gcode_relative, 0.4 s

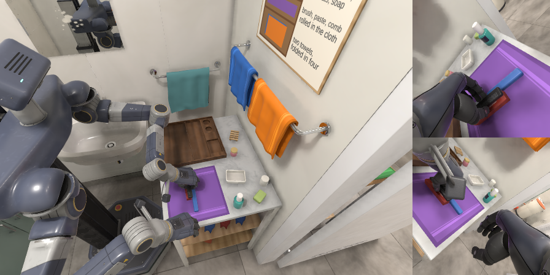R 393 -289 103, 0 0 -100, 94 34 0, 32, tips 15 24 124, 21 71 125, 4 70 125, -12 71 121, -28 73 110. L 445 -89 38, 0 17 -98, -100 5 0, 17, tips 14 -30 125, 20 -62 126, 4 -62 125, -12 -55 121, -28 -58 109. Base. Camera 429 -530 850, 15 66 -74, 97 -23 -1

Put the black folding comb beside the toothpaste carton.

T2 G91 G1 X0.0 Y0.0 Z0.0 A0.0 B0.0 C0.0 S20.8
T2 M100 (thumb) -0.1 15.9 3.5
T2 M100 (index) -0.6 -9.6 2.7
T2 M100 (middle) -0.5 -8.1 2.6
T2 M100 (ring) 0.0 -2.7 0.1
T2 M100 (little) -0.1 -2.5 0.0
